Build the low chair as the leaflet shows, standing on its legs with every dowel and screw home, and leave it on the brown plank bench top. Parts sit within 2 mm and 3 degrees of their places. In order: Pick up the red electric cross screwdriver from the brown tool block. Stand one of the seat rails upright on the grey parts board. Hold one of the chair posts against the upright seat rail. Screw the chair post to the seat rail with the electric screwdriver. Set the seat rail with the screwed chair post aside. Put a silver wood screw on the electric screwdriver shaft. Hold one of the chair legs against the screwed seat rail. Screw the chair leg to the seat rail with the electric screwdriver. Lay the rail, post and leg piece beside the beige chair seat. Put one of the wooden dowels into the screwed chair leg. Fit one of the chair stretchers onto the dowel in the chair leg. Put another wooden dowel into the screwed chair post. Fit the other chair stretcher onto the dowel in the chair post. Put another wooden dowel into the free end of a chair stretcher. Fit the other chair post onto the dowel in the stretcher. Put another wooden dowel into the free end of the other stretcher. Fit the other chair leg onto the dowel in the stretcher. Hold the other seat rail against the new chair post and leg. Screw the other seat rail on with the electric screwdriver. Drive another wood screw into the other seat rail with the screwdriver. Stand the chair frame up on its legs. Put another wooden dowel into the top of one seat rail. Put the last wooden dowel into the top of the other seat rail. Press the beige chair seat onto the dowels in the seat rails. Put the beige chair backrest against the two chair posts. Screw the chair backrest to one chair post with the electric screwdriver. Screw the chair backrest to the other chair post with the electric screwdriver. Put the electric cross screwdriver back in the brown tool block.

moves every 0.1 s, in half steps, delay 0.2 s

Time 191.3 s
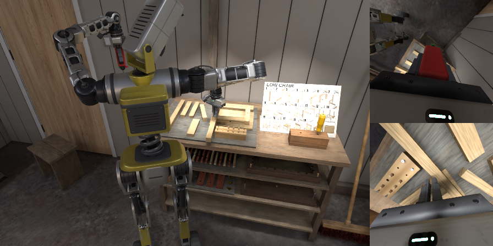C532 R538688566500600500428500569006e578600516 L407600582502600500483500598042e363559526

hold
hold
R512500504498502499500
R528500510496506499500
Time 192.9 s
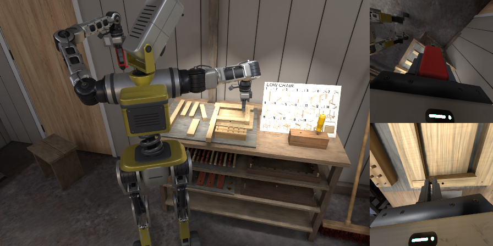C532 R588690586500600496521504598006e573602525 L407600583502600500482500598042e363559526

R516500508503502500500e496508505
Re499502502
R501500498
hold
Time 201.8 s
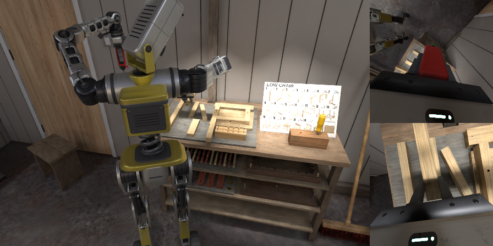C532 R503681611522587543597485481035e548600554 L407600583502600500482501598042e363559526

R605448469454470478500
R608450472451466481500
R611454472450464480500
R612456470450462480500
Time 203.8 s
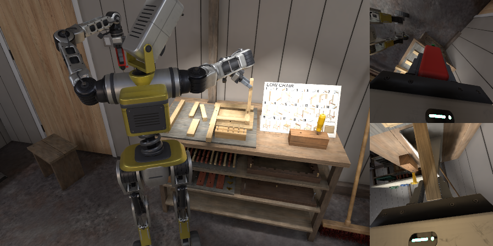C532 R594650589579558480524500597034e567591535 L407600583502600500482501598042e363559526

R500510503502500504500
R500514503
R500516500
R500514500
R500514500
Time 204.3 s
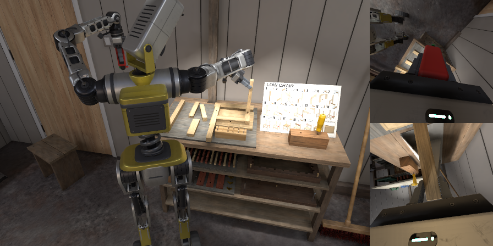C532 R594652590578560480525500597034e567592536 L407600583502600500482501598042e363559526

R502514501
R503512500
hold
hold
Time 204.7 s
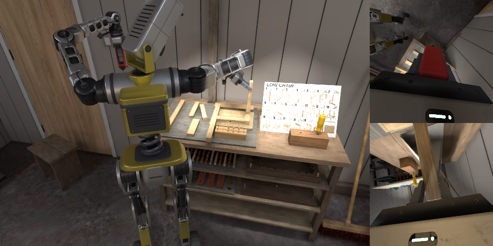C532 R593653590578559480525500597034e566592537 L407600582502600500482500598042e363559526

R503518500
R503524500
R503528500
R506532499
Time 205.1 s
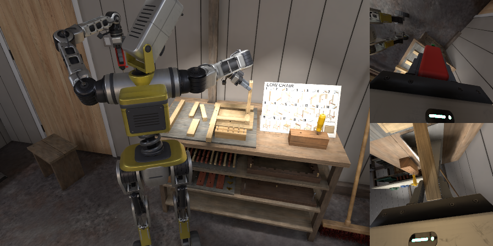C532 R593654590579559480525500597034e566593537 L407600582502600500482500598042e363559526

R506536499e503516497
R506538499e503522500
R506540499
R506542499
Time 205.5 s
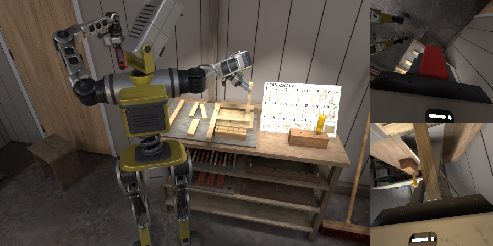C532 R593656590579558480525500597035e566595537 L406600582502600500482500598042e363559526

R504542501
hold
R507532501502500510490
R506532499502498510490
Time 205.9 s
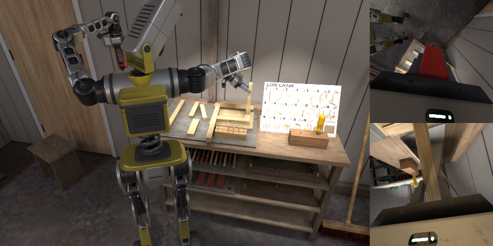C532 R593658590580557480525500597034e565596538 L406600582502600500482500598042e363559526

R504532501501498508490
R504532501501500508500
hold
hold
R503516500501500506500
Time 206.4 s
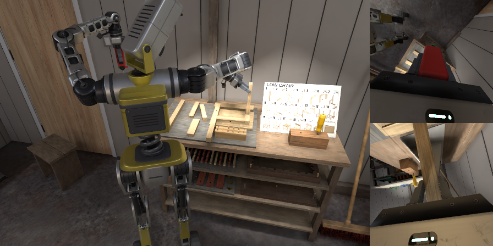C532 R593658590580557480525500597034e565596538 L406600582502600500482500598042e363559526

R500504500500500500515
R500502500
hold
R498496499
R499498502
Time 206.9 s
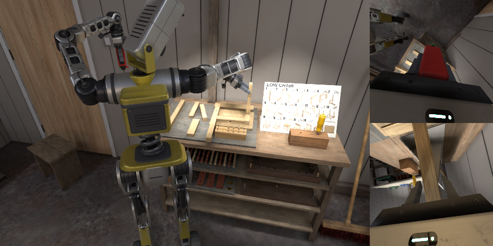C532 R593658590580556480525500597049e565596538 L407600583502600500482501598042e363559526

R492490504
R481476505
R472464506
R468456508
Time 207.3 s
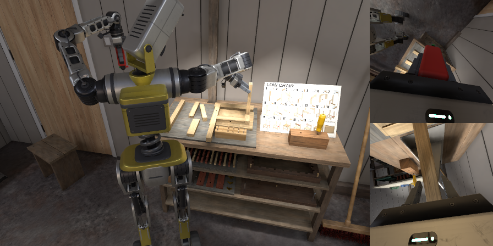C532 R592656590580557480525500597049e565595538 L407600583502600500482500598042e363559526

R467446509
R467440506499500502500
R463460501499496507500
R460492496502494517500
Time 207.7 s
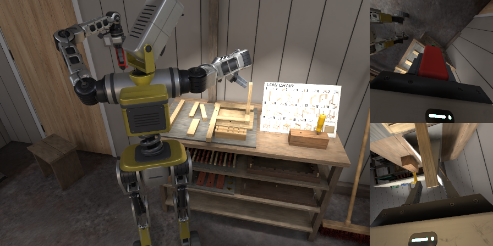C532 R585645592580557480525500597049e564591539 L407600583502600500482501598042e363559526

R450534482503490528500
R436566471502486538500
R427582463503484544500
R419586460503486547500
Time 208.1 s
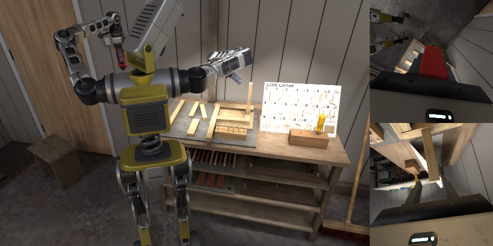C532 R574647590570570486518502598049e568592534 L407600583502600500483501598042e363559526

R412586459503488547500
R409584460503488547500
R407582463503490547500
R407580465504492549500e510514488
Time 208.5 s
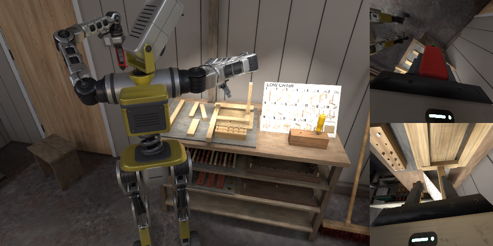C532 R556665581544590494506503600049e572596527 L407600583502600500482501598042e363559526

R409578472505492548500e505510491
R418572480504494542500
R446558490502496530500
R474542497502498517500
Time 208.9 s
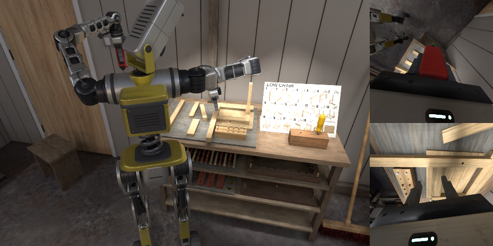C532 R536682574511599499499501600049e573599526 L407600583502600500482501598042e363559526

R490524500501500508500
hold
hold
hold
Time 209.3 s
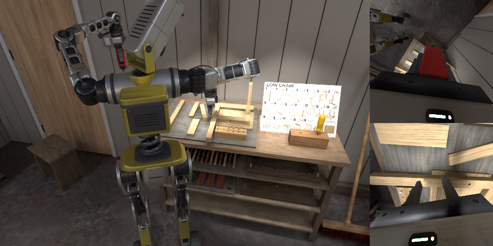C532 R530690574500600500498500600049e573601527 L407600583502600500482500598042e363559526

B500500495
B500500482
R501500498 B500500465
R504502498 L504498501 B500500450
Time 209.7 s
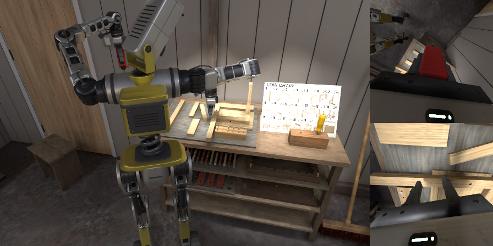C532 R532690572500600500500500600049e574601524 L409600584502600500485501599042e364559528

B500500441
R501500498 B500500439
B500500445
B500500458
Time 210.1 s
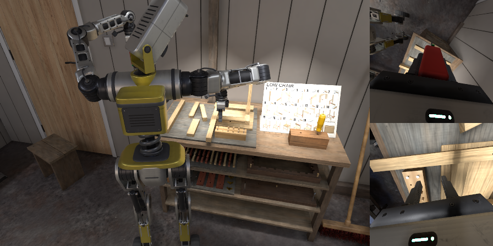C532 R549690557500600500517500599049e582601503 L430600590502600499502501600042e376559543

B500500475
R499500502
R497500503 L496498499
hold
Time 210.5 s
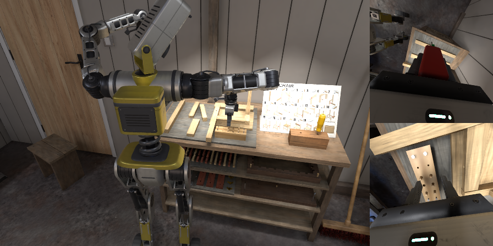C532 R556690549500600500525500597049e584601491 L441600591502600499510501599042e383559549

hold
hold
R501502498500500500486
R501504498500500500471
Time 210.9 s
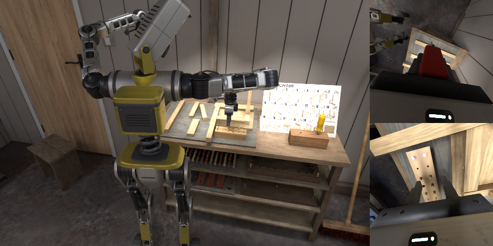C532 R556690549500600500525500597049e584601492 L440600591502600499510500599042e382559549

R503504497
R501504498
hold
hold
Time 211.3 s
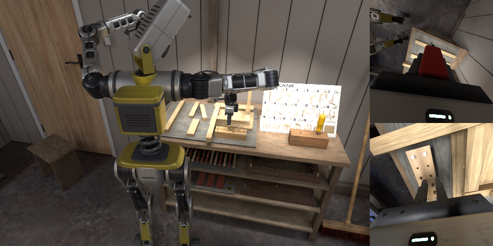C532 R556691549500600500525500597020e584601492 L440600591502600499510500599042e382559549

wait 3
R501512498
R503524497
R501528496
R501524498
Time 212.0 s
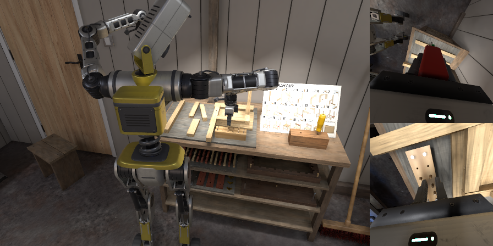C532 R556693549500600500525500597020e584602493 L440600591502600499510500599042e382559549

R501520498
R500514500
R500508500
hold
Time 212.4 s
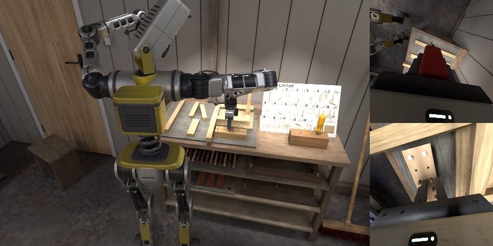C532 R557698548500600500525500597020e583603495 L440600591502600499510501599042e382559549

hold
R500500500500502500480
hold
hold
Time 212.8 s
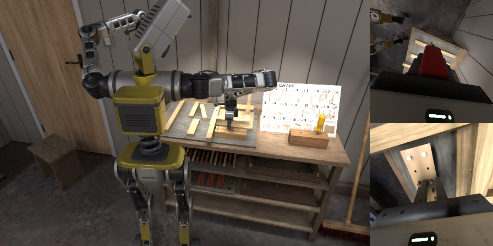C532 R557699548500600500525500597019e583603495 L440600591502600499510501599042e382559549

hold
hold
hold
R500486500
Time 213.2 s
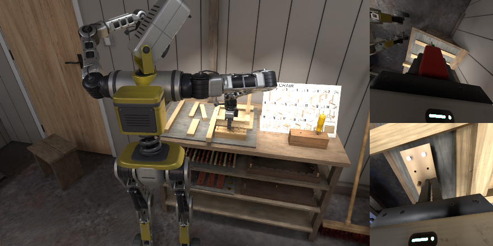C532 R557699548500600500526500597006e583603495 L440600591502600499510501599042e382559549

R500472500
R500464500
R499460502
R497456510
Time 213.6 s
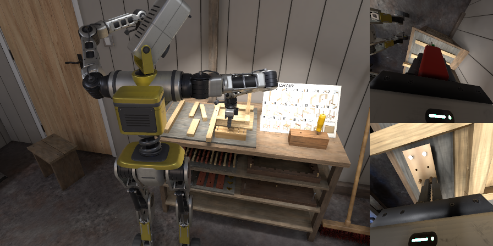C532 R557693548500600500526500597006e584602492 L440600591502600499510501599042e382559549

R494454526
R486468555
R479484586e476494581
R474500602e463500596
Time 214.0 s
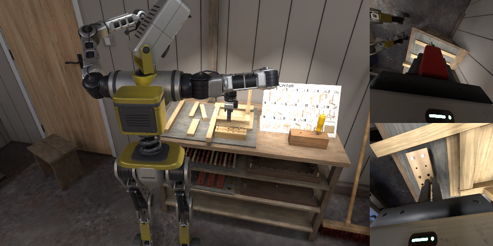C532 R555685555500600500526500597006e583600495 L440600591502600499510500599042e382559549

R470508610e452508600
R471516608e444514594
R473518609503498500500
R477520608
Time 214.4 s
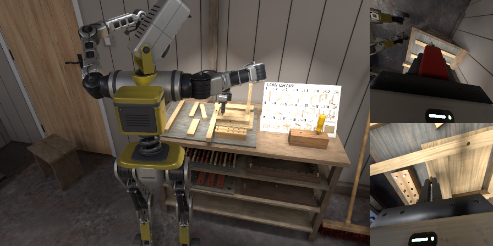C532 R549686578500600499526501597006e573601517 L440600591502600499510500599042e382559549

R483520597
R489514574
R493506546
R498502522
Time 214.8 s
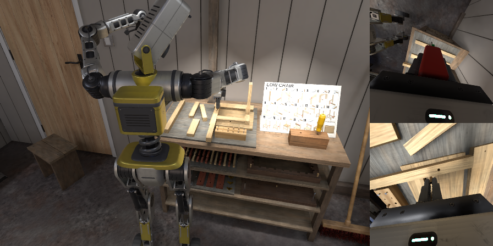C532 R544690599499600500525501597006e557608533 L440600592502600499510500599042e382559549

hold
hold
hold
hold
R502510501
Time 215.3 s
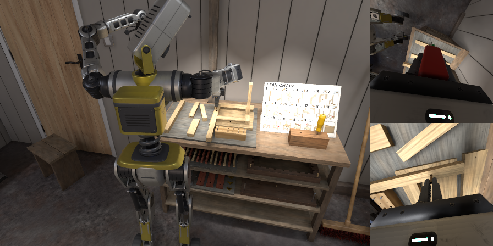C532 R544690602500600500525500597006e555609535 L440600591502600499510501599042e382559549

R502520501498500499500
R500524500
R502520501
R500518500
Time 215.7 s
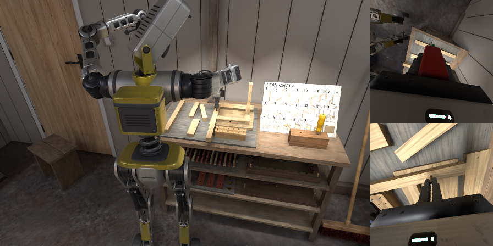C532 R544693602500600499525500597006e553611536 L440600591502600499510501599042e382559549

R500518500
R500524500
R500528500
R500526500
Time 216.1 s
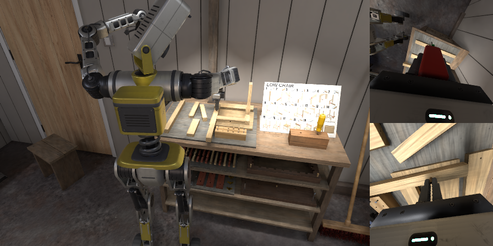C532 R544696602500600500525500597006e551613536 L440600591502600499510500599042e382559549

hold
hold
R501510498
R501502498500500500514
R501500498
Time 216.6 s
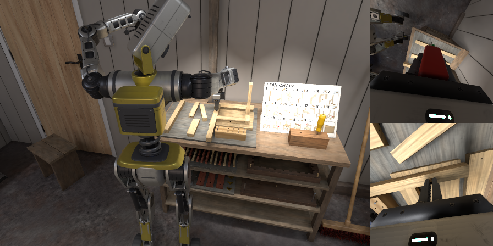C532 R544696602500600500525500597006e551613536 L440600591502600500510500599042e382559549

hold
hold
hold
hold
